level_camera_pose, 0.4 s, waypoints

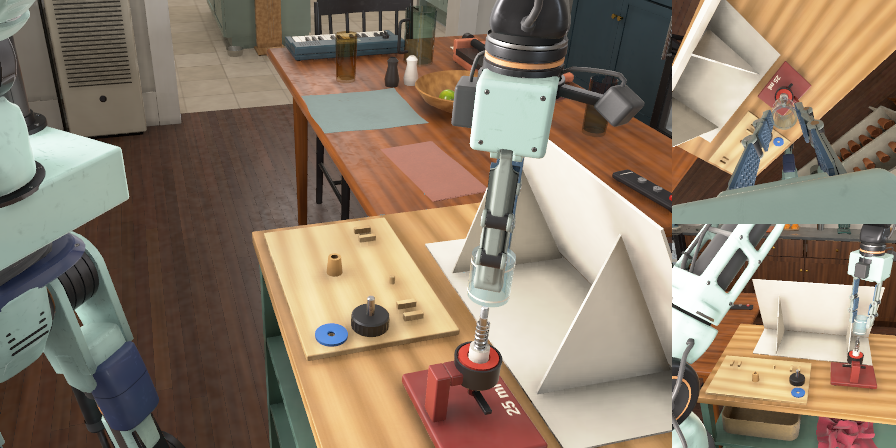R 152 353 552, -1 100 0, -32 0 -95, 40. Base. Camera 566, 0 50 86, 100 -1 0
R538588388499600500468500405040 B500500500

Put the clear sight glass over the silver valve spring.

R538603388500600500468500405034
